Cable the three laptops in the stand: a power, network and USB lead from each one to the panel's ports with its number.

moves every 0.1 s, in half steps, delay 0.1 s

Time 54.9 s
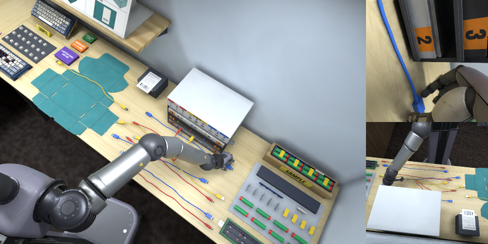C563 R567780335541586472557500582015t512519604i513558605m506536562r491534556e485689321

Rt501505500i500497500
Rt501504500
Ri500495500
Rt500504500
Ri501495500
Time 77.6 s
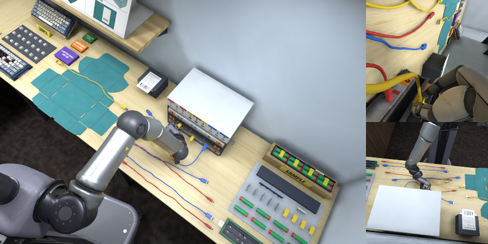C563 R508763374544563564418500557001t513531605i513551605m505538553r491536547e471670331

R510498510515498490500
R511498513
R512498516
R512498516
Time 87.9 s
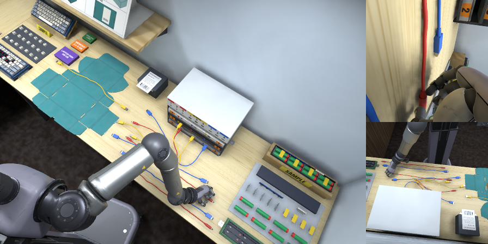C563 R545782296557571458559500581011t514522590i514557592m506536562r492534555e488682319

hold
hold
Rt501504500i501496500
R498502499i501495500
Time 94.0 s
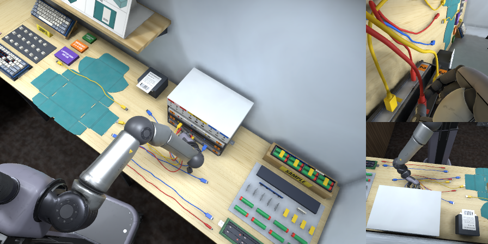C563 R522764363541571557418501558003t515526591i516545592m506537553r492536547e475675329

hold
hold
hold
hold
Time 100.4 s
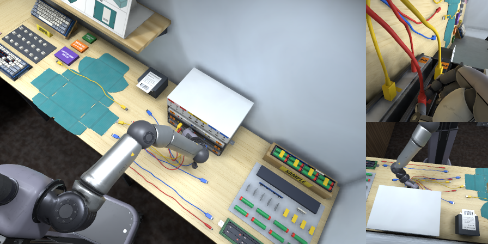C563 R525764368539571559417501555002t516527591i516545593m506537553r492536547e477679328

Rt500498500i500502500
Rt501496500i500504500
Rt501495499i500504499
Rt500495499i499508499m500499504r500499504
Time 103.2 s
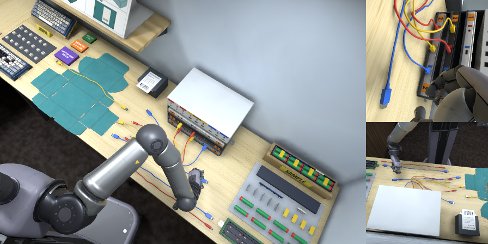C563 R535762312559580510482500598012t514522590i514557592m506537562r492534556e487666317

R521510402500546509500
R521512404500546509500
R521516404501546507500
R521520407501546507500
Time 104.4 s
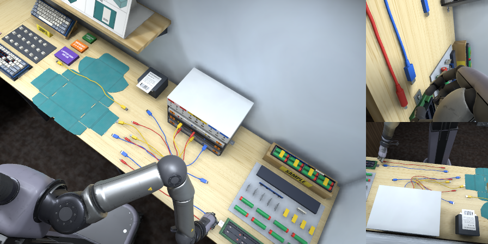C563 R544774268540588474554500584012t514522590i514557592m506537562r492534556e501674297

hold
hold
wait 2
R495502504495500493500
R492506507488500484500
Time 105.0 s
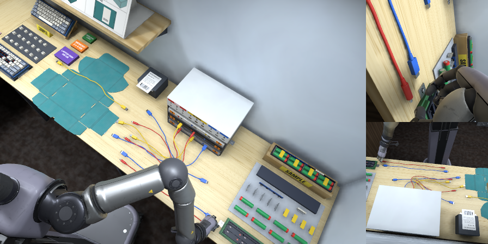C563 R544775266539588473557500582012t514522590i514557592m506537562r492534556e502674296

R487512511482500474500
R483514514478500470500
R485514510478500470500
R487512507482500474500
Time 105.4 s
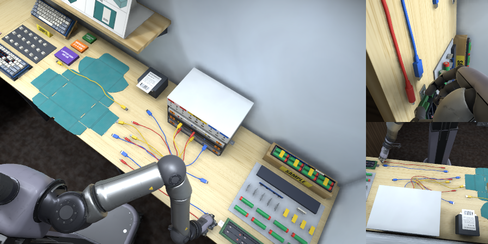C563 R543777267549580466557500582012t514522590i514557592m506537562r492534556e500678300

R489514503486500483500
R491516504
R495516502497500496500
R496514500
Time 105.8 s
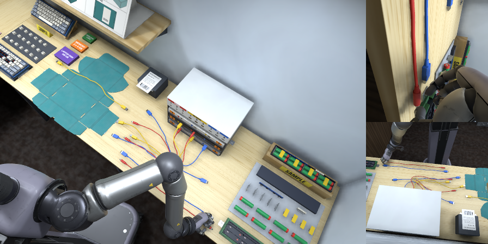C563 R542779268557571459557501582012t514522590i514557592m506537562r492534556e499683303

R494510494
R492506493
R494506494
R496508498
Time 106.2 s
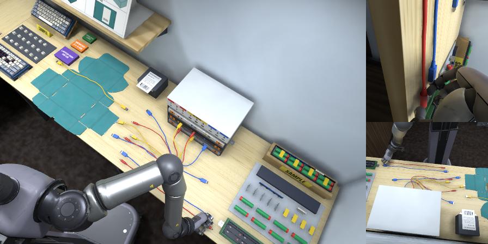C563 R542781268558571459557500582012t514522590i514557592m506537562r492534556e499685303

R500506500
R499504502
hold
hold
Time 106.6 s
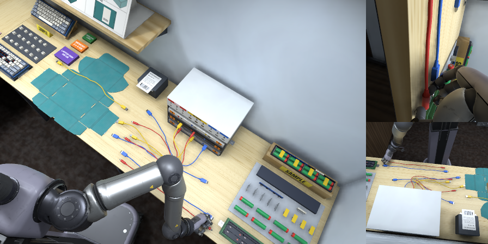C563 R541782267558570459557500582012t514522590i514557592m506537562r492534556e499686302

Rt501504500i501496500
Rt501505500i501495500
R499502502
Ri501495500
Ri500495500
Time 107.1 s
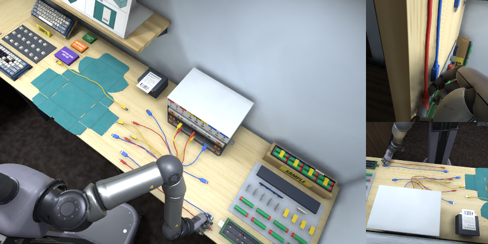C563 R541782268558570459557500582007t514526590i515555592m506537562r492534556e499686302

hold
Rt500501500i501495500
Rt500502500i501495500
Ri501495500
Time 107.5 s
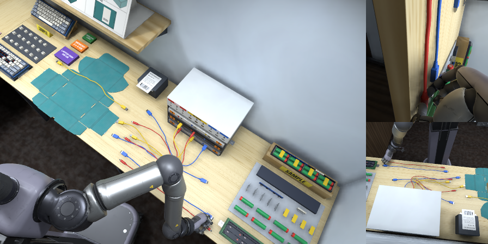C563 R541782268558570460557500582004t515527590i515552592m506537562r492534556e499686302

Rt500503501i501495500
Rt500498500i501494499
Rt500501499i500497498
Rt501506496i501492495m500500498r500500498
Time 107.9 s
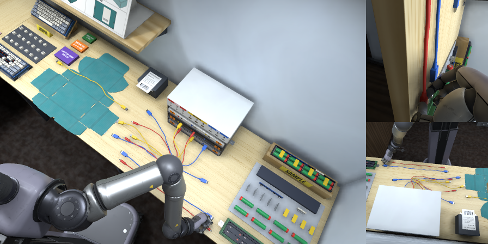C563 R541782268558570460557500582002t514529591i515550592m506537562r492534556e499686302

Rt502512493i502490493m500500497
Rt502512494i502489494r500500497
Rt502512494m500500497
Rr500500498
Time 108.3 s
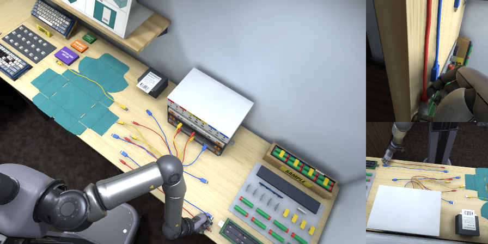C563 R541782268558571459557500582001t514529590i516548591m506537559r492534554e499686302

R496498500m500500497r500500498
R496492500i499489494r500500498
R495476502
R494458506498498499500m500500498r500500498
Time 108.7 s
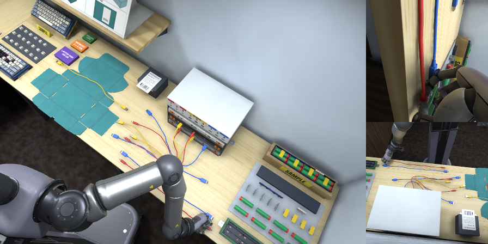C563 R541781267558571459558500582000t514530589i519548591m506537556r492534551e499685302

R488444523498488499500t502508496i502492496m500500498r500500498
R482438541498476499500t501505498i501495498m500500498
R478438561500464500500m500501498r500501498
R472438576500456500500
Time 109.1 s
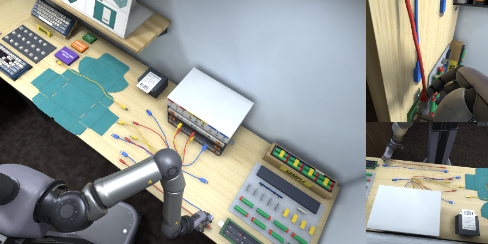C563 R540774270560570462553501585001t515529590i516548592m506537554r492534549e497679306

R467442589500454500500
R463446596500452500500
R461452600500452500500t501506497r500501499
R460458603500452500500
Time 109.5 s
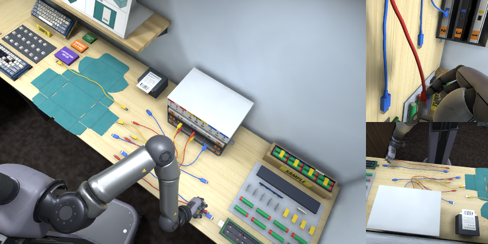C563 R536765283567571476533501595002t515529590i515548592m506538553r492535548e491672314

R460462606500452500500
R458466609500452500500e450464537
R457470611500452500500
R457472611502452501500
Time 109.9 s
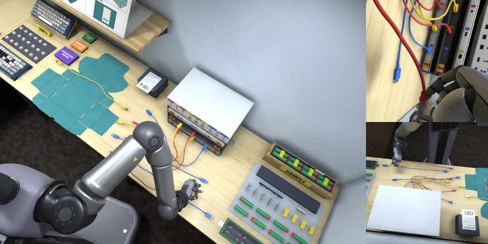C563 R530758301571571495505501600002t515529590i515548592m506538553r492536547e483666322

R457472611502452501500
R458474614500452500500
R457474616500452500500
R456476615500452500500
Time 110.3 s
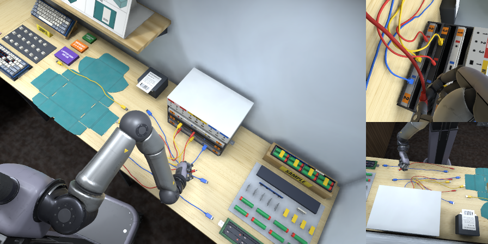C563 R522753323568571518474501597002t515529590i515548592m506538553r492536547e474661327

R456474615500452500500
R456474613500452500500
R458474614500452500500
R457472611502452501500
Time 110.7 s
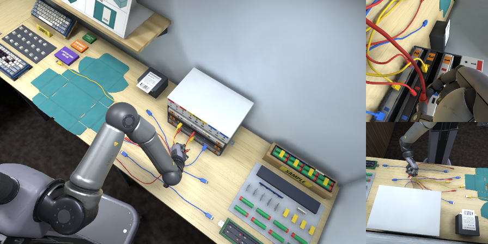C563 R515749343561571535449501586002t515529590i515548592m506538553r492536547e464657331

R459472608502452501500
R461470600500456500500
R466474586500462500500
R472478567500470500500
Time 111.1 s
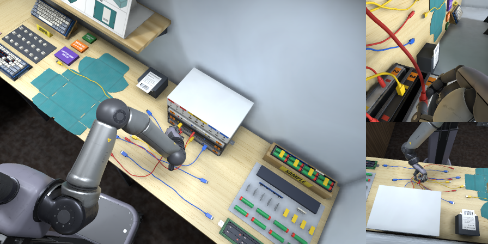C563 R508745361549571551427500569002t515529590i515548592m506538553r492536547e458656333

R481484542500480500500
hold
hold
hold
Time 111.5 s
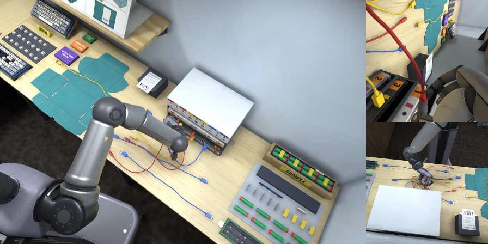C563 R505742371541571557419501558002t515529590i515548592m506538553r492536547e456656333

hold
R502522505
R505546512
R507556515
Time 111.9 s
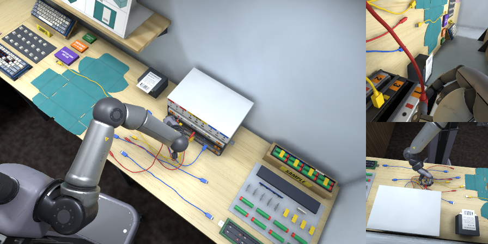C563 R505744371541571557418501558002t515529590i515548592m506538553r492536547e457656333

R507548515
R507532515
R508514514
R506504510
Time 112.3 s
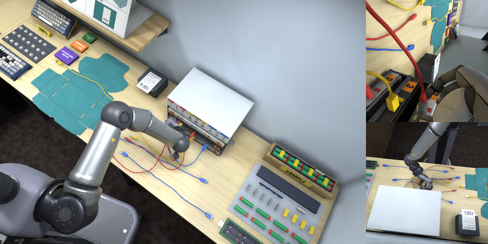C563 R507752374541571557418501558002t515529590i515548592m506538553r492536547e460663335

hold
hold
hold
hold
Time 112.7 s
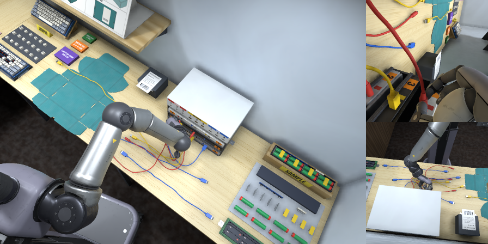C563 R508752375541571557418501558002t515529590i515548592m506538553r492536547e461664335

R499494502t501509495i501492496
R501492503t501513493i502489494
R503492504
R503494506t502514492i503488493
hold
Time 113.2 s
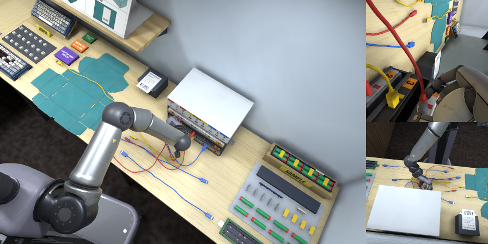C563 R508751376541571557418501558001t515529590i516548592m506538553r492536547e461664334

R502498505i502487492
R503498504
R503498504
Rt501515491i502486491
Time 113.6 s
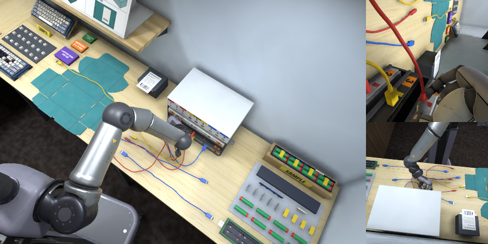C563 R509751376541571557418501558001t515529590i516548592m506538553r492536547e461664334

Rt502517489i502484489
Rt502520487i503481487
Rt503522485i504479484
Rt504524483i505478482
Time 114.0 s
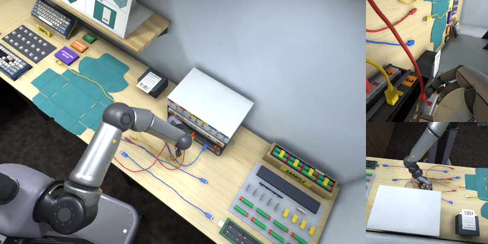C563 R509751376541571557418501558001t515529590i516548592m506538553r492536547e461664334

Rt504526479i506476479
hold
R501500503
R503500504t504526479
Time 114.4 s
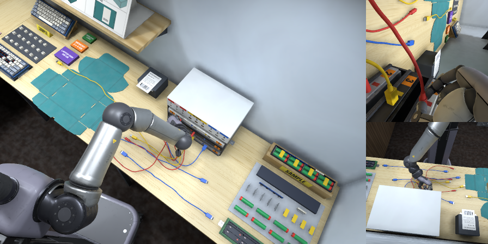C563 R509751377541571557418501558001t515530591i515548592m506538553r492536547e461664334

R503500506
R503500506500498500500
R505500507
R507500508500496500500
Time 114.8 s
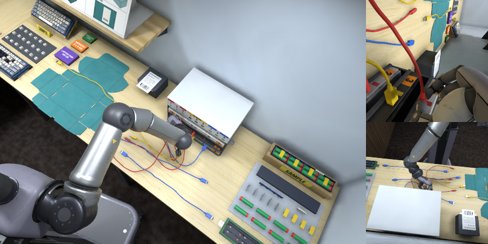C563 R509751377541571557418501557001t516530591i515548592m506538553r492536547e461665334

R509500509500496500500
R510500510501494498500
R513502514501494498500
R515502515500494500500
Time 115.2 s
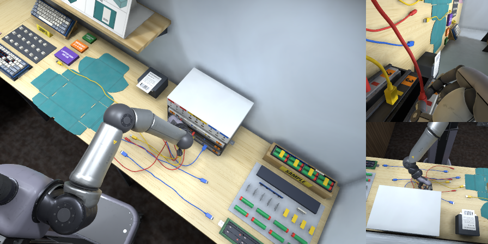C563 R509751377539571558417501555001t517530591i515548592m506538553r492536547e462665334

R515502515500494500500
R511504513500494500500
hold
hold
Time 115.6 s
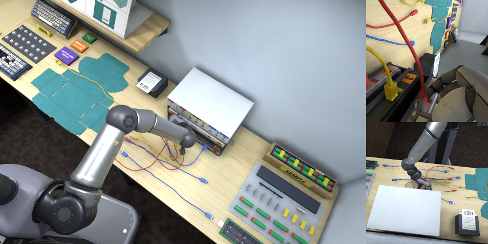C563 R510751378537571560415501552000t519530591i515548592m506538553r492536547e464667334

hold
hold
hold
R499502502t499524480i506476480
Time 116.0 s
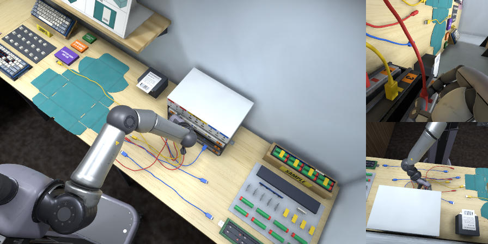C563 R511751379536571560414501551000t520531590i515548592m506538553r492536547e464667334

R495502497t499519486i504480486
Rt499507496i502492496
Rt500499500i500501500
Rt500498500i499502500
